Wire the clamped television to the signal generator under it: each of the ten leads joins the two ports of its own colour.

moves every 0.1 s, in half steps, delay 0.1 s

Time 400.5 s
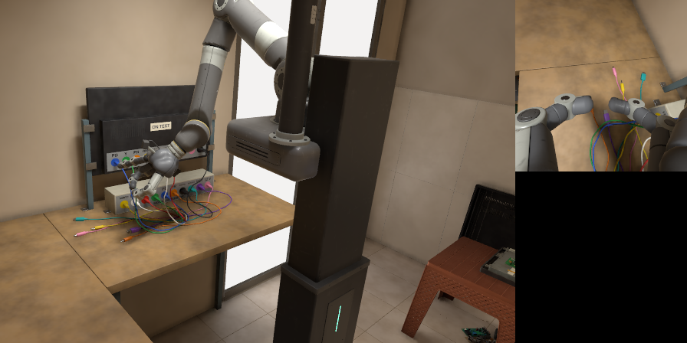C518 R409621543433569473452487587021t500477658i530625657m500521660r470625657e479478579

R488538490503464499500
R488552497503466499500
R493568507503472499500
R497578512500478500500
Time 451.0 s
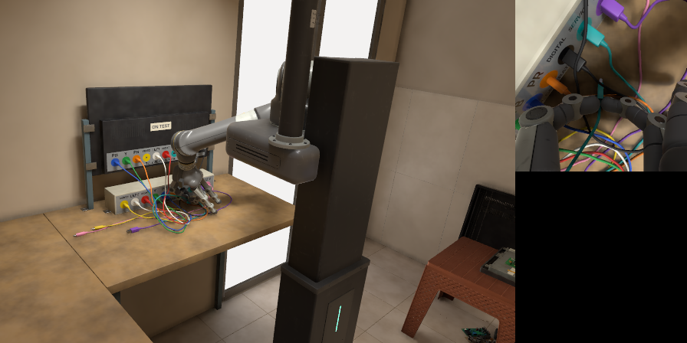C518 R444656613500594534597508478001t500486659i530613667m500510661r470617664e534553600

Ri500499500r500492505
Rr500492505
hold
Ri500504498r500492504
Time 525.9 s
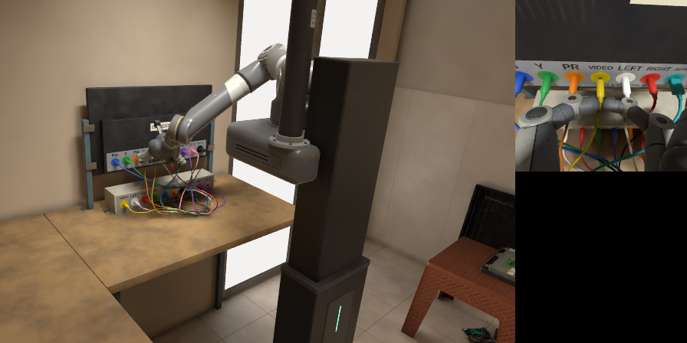C518 R408618614450562560576500565002t500486659i530625657m500511661r470625657e516517604

R495502504t500502499m500499499
R491502511t500503497i500498502m500493496r500498502
R485502516i500496504r500496504
R481502521t500503498i500495504
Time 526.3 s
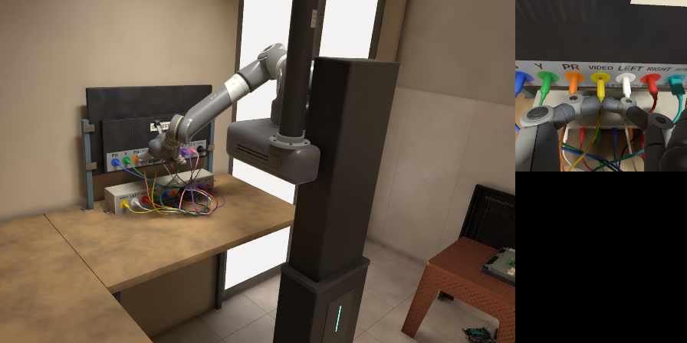C518 R407618615450562560576500565000t500487658i530625657m500511660r470625657e515516604

R479504525i500498502
R480504527502500501500
R484506525i500502498
hold
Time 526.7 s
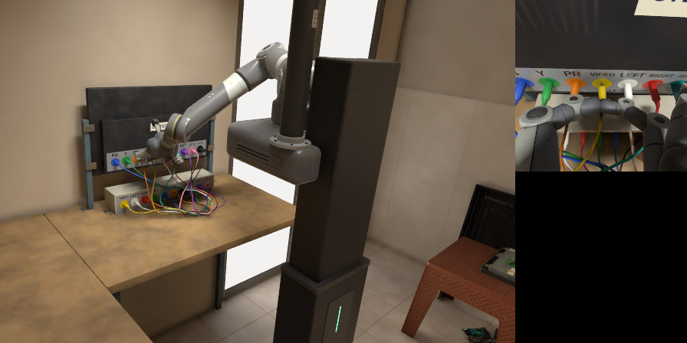C518 R405617616449562560576500565000t500488656i530620662m500506655r470621660e514516603

hold
Ri500498502
Rt500504500i500497503m500497503r500499501
Rt500504499
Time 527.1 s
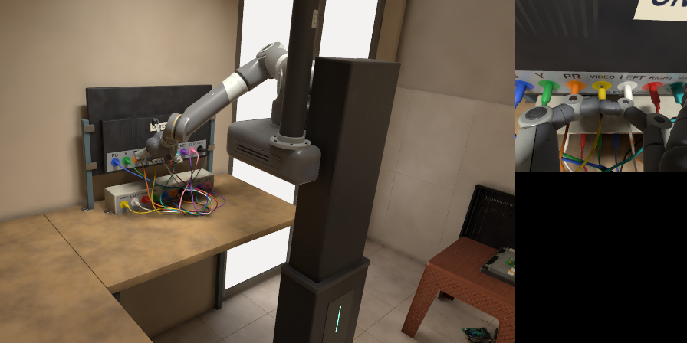C518 R405617616449562560576500565000t500487656i530620661m500506654r470621660e514516603

Rt500505499i500500499m500496502r500498501
Ri500501499m500495502
Rt500506498i500501499r500499501
Ri500496503m500494501r500495504
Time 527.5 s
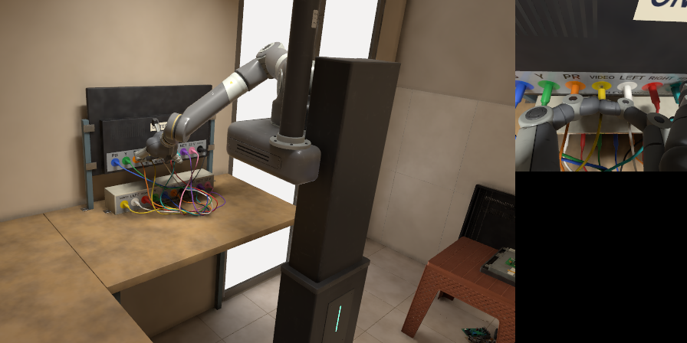C518 R405617616449562560576500565000t500487657i530618663m500505654r470619661e514516604

R491512518
R495512511t500504498i500499501m500498502r500497502
R501510506t500498500i500506495m500505505r500504496
R502512504t500495501i500509493m500511506r500508493
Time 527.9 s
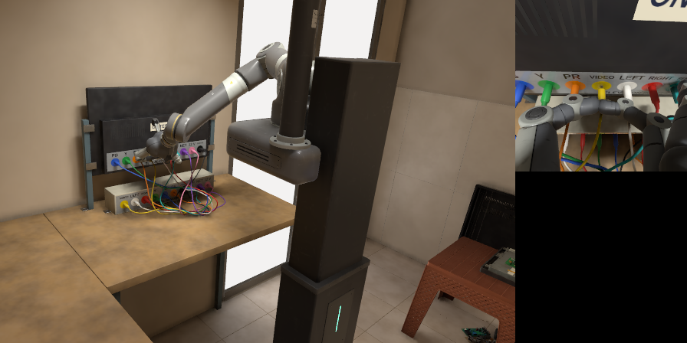C518 R405617616449562560576500565000t500487657i530615665m500505654r470616664e514516604

R503510502t500494501i500508493m500512506r500508493
R510508492t500494501m500514507r500507494
R517508485i500502498m500514507r500503497
R513506484t500496501m500510505r500501500
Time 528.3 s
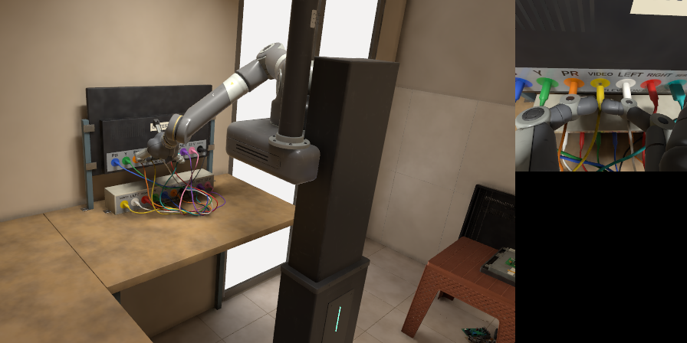C518 R406618616449561560577500564008t500482658i530624657m500513658r470624657e515516604

R507504490m500507503
Rm500504502r500499501
Rm500501500
Rm500500499
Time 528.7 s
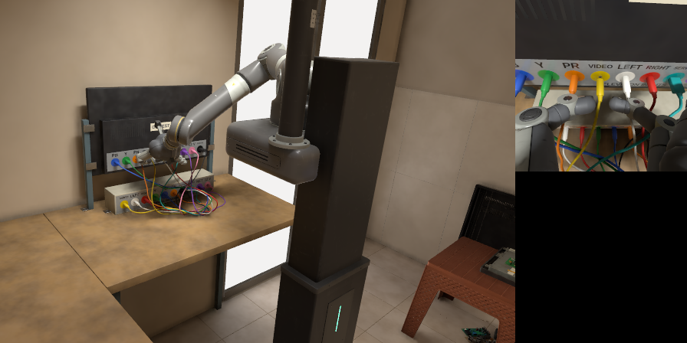C518 R408618614449561560576500565019t500480658i530625657m500522662r470625656e516516604

Rt500503501m500495499
Rt500504500m500493498
Rt500504500m500493499
Rt500504500m500493499
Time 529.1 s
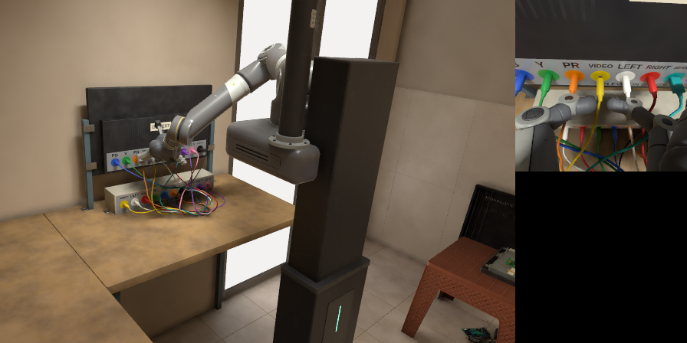C518 R408618614449562560576500565012t500482658i530625657m500517661r470625657e516516604

Rm500494499
Rt500504500m500494500
Rt500504499m500494499
Rt500505499m500494499
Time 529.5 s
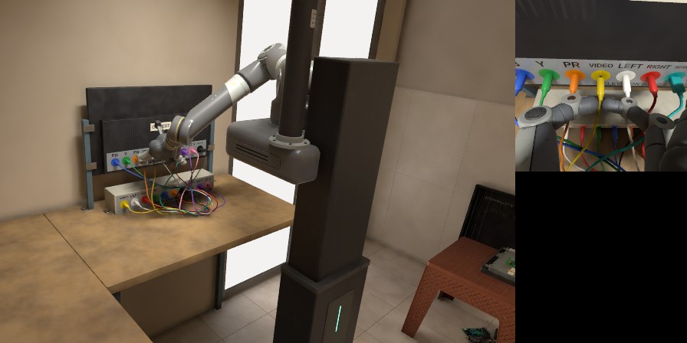C518 R408618614449562560576500565003t500485659i530625657m500511661r470625657e516516604

Rm500494499
R497500505t500505499
R493502507t500504497i500499501m500493496r500499501
R486502517t500512492i500494505m500480487r500495505
